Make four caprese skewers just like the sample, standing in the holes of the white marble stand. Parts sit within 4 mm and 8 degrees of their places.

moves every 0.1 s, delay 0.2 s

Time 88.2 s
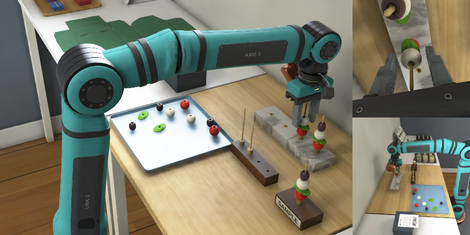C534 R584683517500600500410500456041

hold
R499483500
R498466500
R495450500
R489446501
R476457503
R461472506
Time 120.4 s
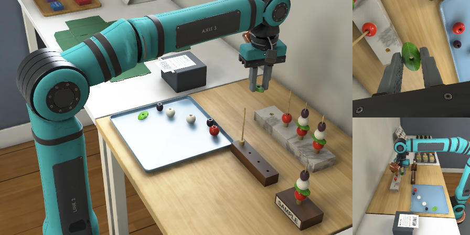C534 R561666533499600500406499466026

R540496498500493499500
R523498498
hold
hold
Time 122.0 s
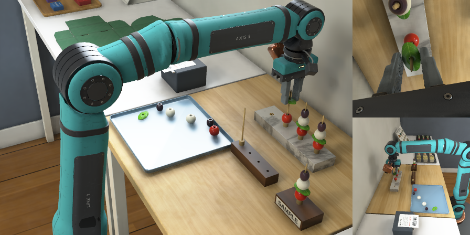C534 R577679532500600500410500456026

R499516499
hold
hold
hold
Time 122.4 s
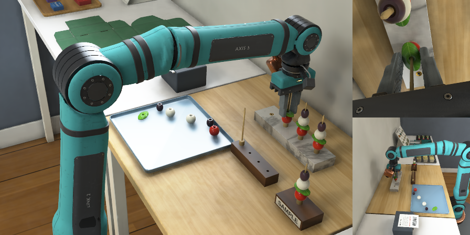C534 R577686532500600500410500456026

R499499500500500500513
hold
hold
R499499499
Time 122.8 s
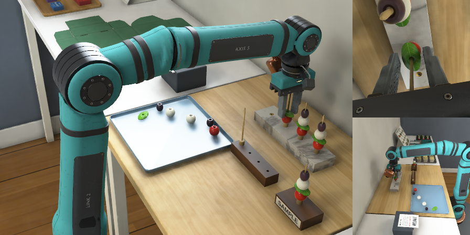C534 R577686532500600500410500456039

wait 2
R499482500
R499464500
R497446500
R493440500
R481450503
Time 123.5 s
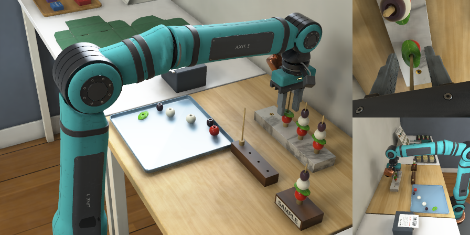C534 R577680532500600500410500456039

R466465506500500500504
R450488509
R439505511
R435520512
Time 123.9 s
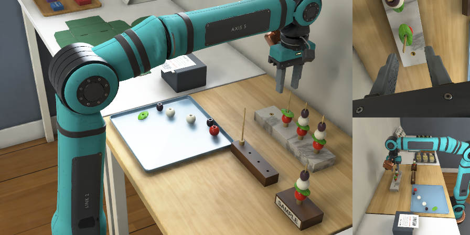C534 R571664533500600500410500456043

R434527512
R435531512
R436533511
R436534511
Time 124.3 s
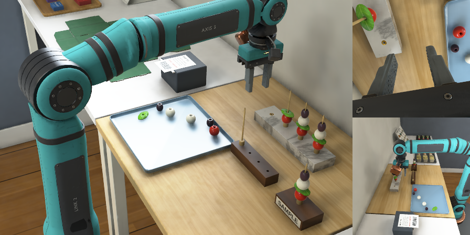C534 R550671538500600500410500456043

R437535511
R437533511
R440531511
R449524509
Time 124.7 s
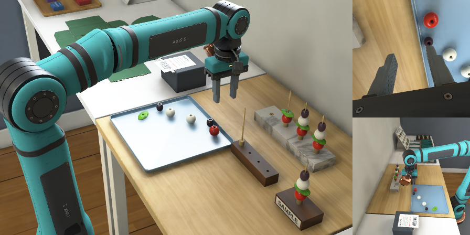C534 R529682542501600500410500456043

R461518507
R476509504
hold
hold
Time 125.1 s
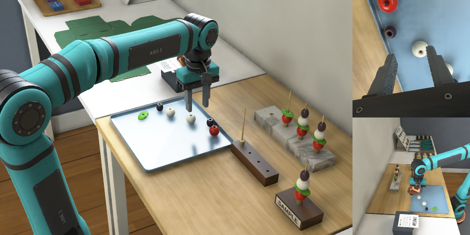C534 R513691546501600500410500456043

hold
hold
R499511500
R499522500500500500497
R499529500
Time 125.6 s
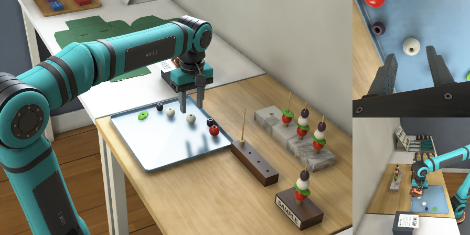C534 R511691546500600500410500456043

R499527500
R499518499500499500497
hold
R499502499500500500497
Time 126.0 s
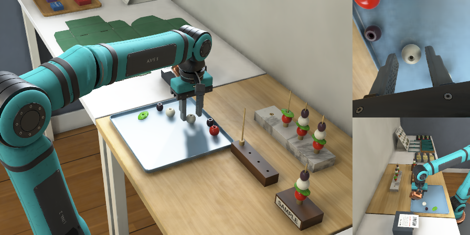C534 R511700546500600500410500456037

R499499500
R499499500501500500497
hold
R500499499500500500497
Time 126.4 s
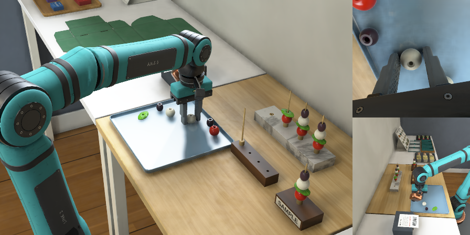C534 R511702546500600500410500456031

hold
R499499499500500500497
R499499499
hold
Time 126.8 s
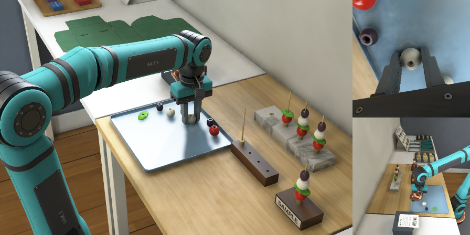C534 R511702546500600500410500456028

hold
hold
R501485499
R505471499
R518458496
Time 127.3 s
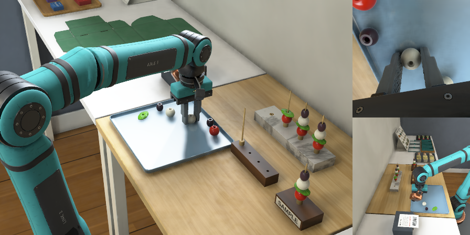C534 R511702546500600500411500455027

R532455493
R547457490
R555460489
R560463488
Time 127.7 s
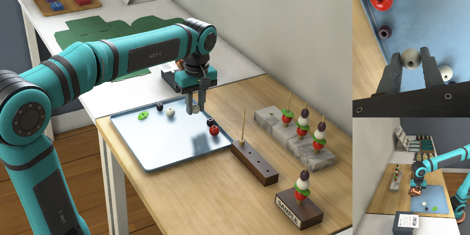C534 R518689545500600501411500455027

R562465487
R563468486
R564470486
R564471486
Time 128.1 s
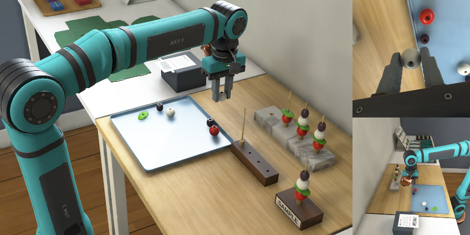C534 R537677541499600501411500455027

R565473486
R564476486
R562480487
R552486489
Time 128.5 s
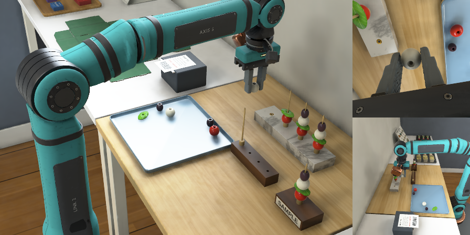C534 R558668536499600501411500455027

R540493491
R524497494
hold
hold
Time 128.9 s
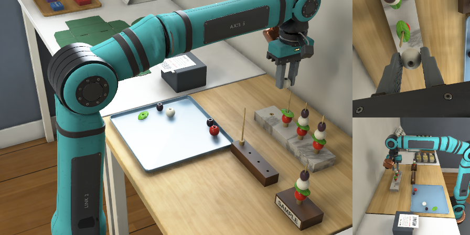C534 R575664532499600500411499455027

hold
hold
R499504500
R499510500
R499517500
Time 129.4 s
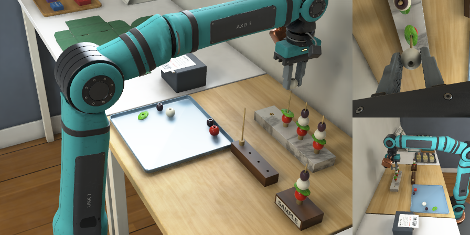C534 R577663532500600500411500455027

R499522499
R499531499
R499538499
R499539500
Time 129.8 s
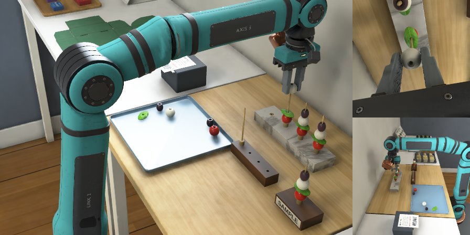C534 R577669532500600500411500455027

R499533500
R499520499
R499509499
hold
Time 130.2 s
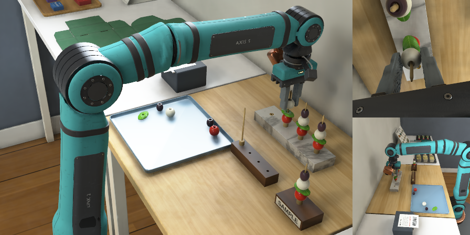C534 R577682532500600500411500455027

hold
R499500500
hold
R499500500500500500514
